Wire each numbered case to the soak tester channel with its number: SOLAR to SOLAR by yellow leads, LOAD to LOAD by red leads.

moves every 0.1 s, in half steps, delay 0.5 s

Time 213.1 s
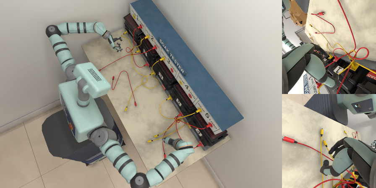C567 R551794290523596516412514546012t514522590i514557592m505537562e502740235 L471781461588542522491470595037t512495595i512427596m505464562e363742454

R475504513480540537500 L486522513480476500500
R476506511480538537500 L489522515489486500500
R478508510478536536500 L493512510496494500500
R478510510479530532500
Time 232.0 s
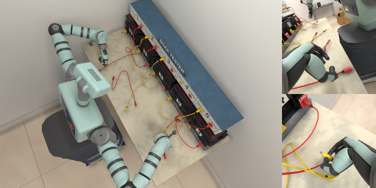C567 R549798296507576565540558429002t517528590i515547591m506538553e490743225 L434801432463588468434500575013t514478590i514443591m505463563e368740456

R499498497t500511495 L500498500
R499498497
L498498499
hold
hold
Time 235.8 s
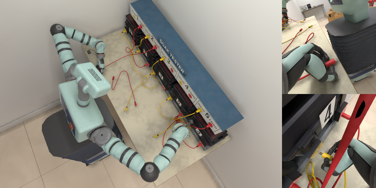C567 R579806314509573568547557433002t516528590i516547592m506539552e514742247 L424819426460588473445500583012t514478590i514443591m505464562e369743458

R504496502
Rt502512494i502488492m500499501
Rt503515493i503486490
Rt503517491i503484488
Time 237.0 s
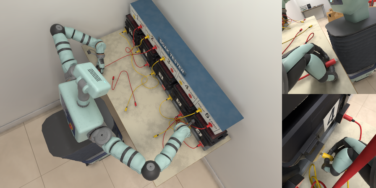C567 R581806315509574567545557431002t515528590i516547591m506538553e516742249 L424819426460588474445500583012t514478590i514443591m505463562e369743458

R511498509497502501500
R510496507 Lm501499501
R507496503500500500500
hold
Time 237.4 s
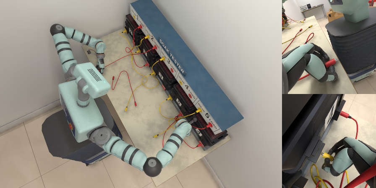C567 R581806316511576564532558425001t514529590i516547591m506538553e518742253 L424819426460588474445500583012t514478591i514443591m505464562e369743458

R504494506
R502496510
R502498512 Lm500501499
R502500510
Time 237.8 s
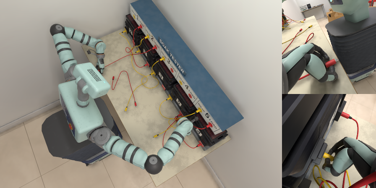C567 R582805317511578562529557423001t513529589i516547591m506538553e519742256 L424819426460588474445500583012t514478591i514443591m505463563e369743458

R504502506 L499500502
R507502503 Lt499500500
R508500501
Lt499501500
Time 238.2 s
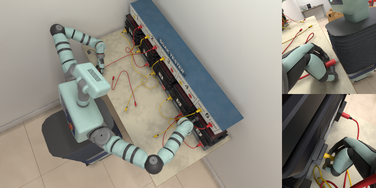C567 R582805317512577562529557423001t513529589i516547591m506538553e520742256 L424818426460588474445500583013t514478591i514443591m506463563e369743458

R507498505t507522486
R506498507 Lm499500500
hold
hold
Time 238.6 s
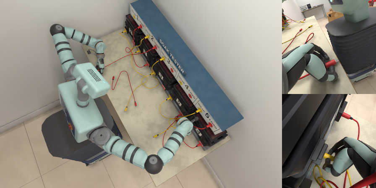C567 R582805317512577563529557424001t513529589i516547591m506538553e520742256 L424819426460588474445500583012t514478591i514443591m506464562e369743458

hold
R502498505t506516491i504484489 Lt500498500i500503500
R497498503t502505498i501494498 Lt500496500i500505500
R495498502t500499500i500500501
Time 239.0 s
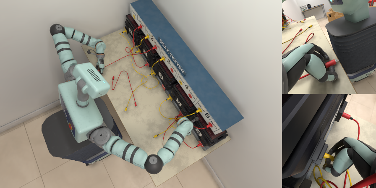C567 R582805317512577562529557424001t513529589i516547591m506538553e520742256 L424819426460588473445500583012t514478590i514443591m505464562e369743458

R496498500t499499500i500501500 Lt500496500i500505500
R496496500t499498500i500501500 Li501505500
R494492498t500498500i500502499
R492486488t500494500i499507499m500500502 Lt500498500i501505500
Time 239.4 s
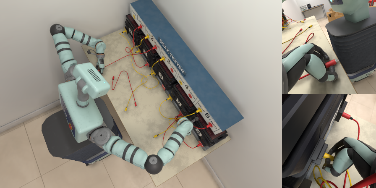C567 R582805317512577563529557424001t513529589i515548591m506538553e519742255 L424819426460588473445500583010t515477590i515445591m505464562e369743458

R485476478t501494501i499508499m500500505 Lt500498498i501504498
R475464472503508503500t501497501m500498506 L496494498t501488494i502512493m501500498
R468460473505520509500i499502501m500499506 L498486499501502498500t502480488i504518486m501500497
R466466479508536517500i500500501m500500505 L501470503503508493500t502484492i503514491
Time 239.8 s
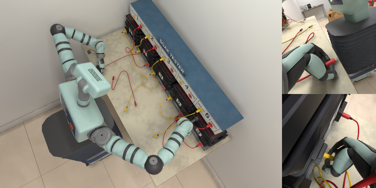C567 R582805317512577562530557424004t513527589i515550592m506538553e519741255 L424819426460587473445500583005t515474590i515450592m505464562e369743458

R470476485510548522500t501500500 L504462506506518485500t502488495i502512494m500500497
R470480489510554522500 L506464507511530474500t502490496i502510495m500500497
R469482491508554523500 L505472509515540465500
R468484493505554524500 L502478510518544464500m500500497
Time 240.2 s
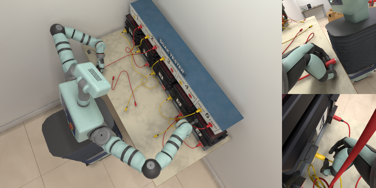C567 R578800312513577563525559423013t513521590i514558591m506536558e516740250 L424818426460588474445500583002t515473589i516453591m505464561e369743458

R467486495505554524500 L504480511518546464500
R467488495503554523500e501492507 L505480513517546466500e489500495
R467490495500554524500 L507482514517548466500m500500498
R466490498498554525500 L508484517516548468500
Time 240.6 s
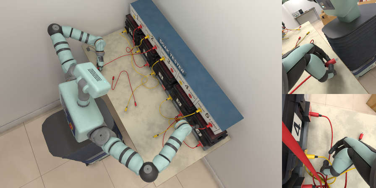C567 R572795309525575561487566426013t514522590i514557592m506537562e513739247 L426811428470594486461501592001t515472590i515453591m506464557e367740456

R466490498496554524500 L510484517518548469500
R468492499496554524500 L511486520520550469500
R468494499493554525500 L510486522519550471500m500499499
R467494501491552526500 L512486523520550474500
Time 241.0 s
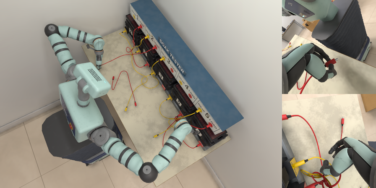C567 R564792307536579549443560445013t514522590i514557592m506537562e512737247 L428807432500600507499493600001t515472590i516453591m506464555e362738453

R469496502491552526500 L512488523519552476500
R471498503488552528500 L514490523519552476500
R471498503486550527500 L515492526520552478500
R471500503484550526500e509498515 L515492526522552479500
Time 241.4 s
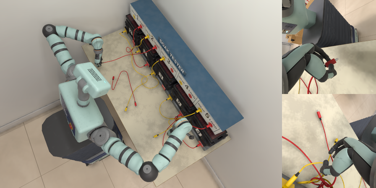C567 R557791306537588530415545473013t514522590i514557592m506537562e513737248 L432804437527595516533475591002t515472590i516453591m506463554e360737451

R473502501482550527500e510498517 L515492526521552481500
R475502502481550529500 L517492527523554482500
R475504502480548531500 L519492528522554484500
R477506503478546530500 L519492528523554486500
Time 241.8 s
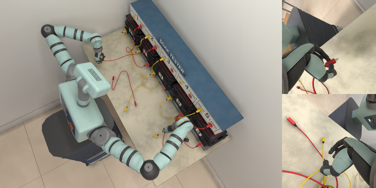C567 R551791306528595511404527503013t514522590i514557592m506537562e514738249 L435802442548587515556457571002t515472590i516453591m506463553e360736450

R479508504476546531500 L519494528525554487500
R481510503473544532500 L519496528525554487500t501488495i502512493
R484510502473542532500 L519496526524554489500
R486512503474538530500 L519496526526552491500
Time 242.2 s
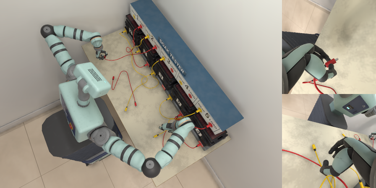C567 R545792306507599490408510537013t514522590i514557592m506537562e516738252 L440801448564577505571439535002t515472590i516453591m506463553e359736449

R486516503475534526500 L519496526527552494500t502489495i501511494e510510513
R487524501483524519500 L520496524528554495500t503487493i501513492
R487528499492512509500 L521498522530554496500t503488494i501511493
R491518500497504503500 L521500522529548499500t503485492i503513491
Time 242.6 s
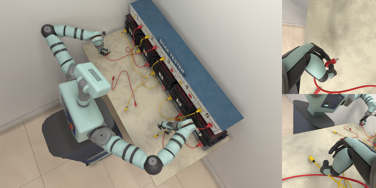C567 R540794307477594474425500566013t514522590i514557592m506537562e518740255 L445800454570571490571430492002t515472590i516453591m506463553e360735450

R496504500 L524500521524542500500t503483490i504515489
R498498499500500500500 L527506523516528498500t502485492i503513491
L527508523509512500500t501489495i502510494m500499499
L517506512t501488494i502511493
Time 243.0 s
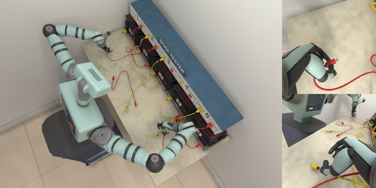C567 R536800307454582467442500581013t514522590i514557592m506537562e521744257 L450800460564572475553434446002t515472590i515453591m506463553e362737452

Lt502489495i502510494
L498496499501500498500
hold
R498498499
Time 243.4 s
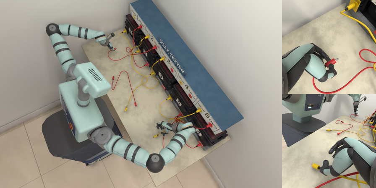C567 R536801307453582467442500582013t514522590i514557592m506537562e521744257 L455802464558576470539442429002t515472590i516453591m506463553e365738454

hold
hold
hold
R498498499
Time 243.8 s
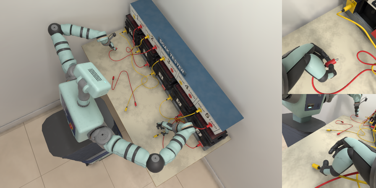C567 R536801307454582467442500581013t514522590i514557592m506537562e521744257 L457802465558576471538443428002t515472590i515453591m506462552e367739456

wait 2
R498508495500508500500 L516502524501496498500
R498518490500514500500 L533508549501492498500
R497526488500518500500 L552512557503492499500t502488494i503511493m500500501
R497528486502520501500 L564510554t502485492i503513491
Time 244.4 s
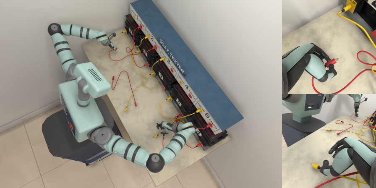C567 R536801307454582467442500581013t514522590i514557592m506537562e521744257 L457802465558576471538443428002t515472590i516453591m506462552e367739456

R498524488502516501500 L568506538t502483490i503515489
R494520489500510500500 L567502520t502481488i504517487e568530523
R480530487 L563498505501500498500t503479487i505519485e563522516
R466542483501502498500 L555494493t504477485i505521483
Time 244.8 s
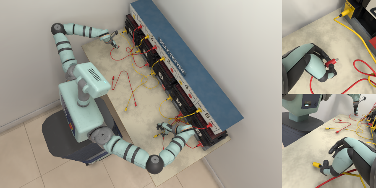C567 R536804306451582470448500585013t514522590i514557592m506537562e521745255 L462804473560575473540442429002t515472590i515453591m506462552e371742458

R470538485 L541496491
R482524492 L526494496t503478486i505521484
R491512496 L511496496t502481489i504518488m500500499
R496504498 Lt501485492i503515491m500500498
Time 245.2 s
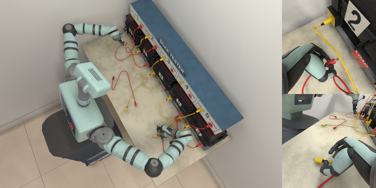C567 R534812304448582475457500590013t514522590i514557592m506537562e518748251 L479806480560575474541443429002t515472590i516453591m506462553e388750465

R498500499 L498498499t501488494i502512493
R498500499 Lm500500499
Li502513493m500500501
hold
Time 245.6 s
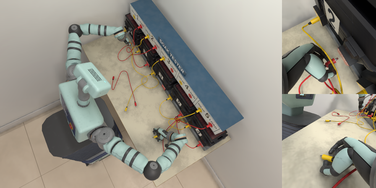C567 R530818302448582476458500591013t514522590i514557592m506537562e517749248 L485805479560575474541443429002t515471590i515453591m506462553e394752466

hold
L501498503
L504500506
Rt499500500 L504498506
